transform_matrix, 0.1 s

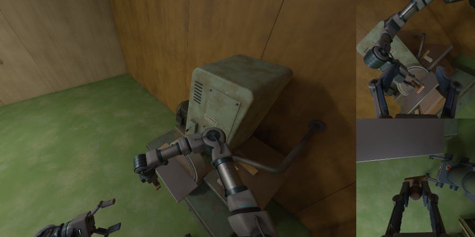R 428 -31 174, 5 -17 -98, -97 -24 0, 24. L 291 136 314, 0 -100 1, -71 0 -70, 80. Base. Head -20 41. Camera 73 -33 922, 70 -26 -66, -34 -94 0
right matrix: 0.236 -0.971 0.048 0.428 -0.955 -0.240 -0.173 -0.031 0.179 -0.005 -0.984 0.174; gripper: 0.024
left matrix: -0.701 -0.713 -0.004 0.291 0.010 -0.004 -1.000 0.136 0.713 -0.701 0.010 0.314; gripper: 0.080
base: 0.000 0.000 0.000
head: -0.350 0.722

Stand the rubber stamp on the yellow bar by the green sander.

right matrix: 0.235 -0.971 0.048 0.427 -0.955 -0.240 -0.173 -0.030 0.180 -0.005 -0.984 0.174; gripper: 0.015
left matrix: -0.701 -0.713 -0.005 0.290 0.011 -0.004 -1.000 0.137 0.713 -0.701 0.010 0.314
base: 0.004 -0.005 0.013
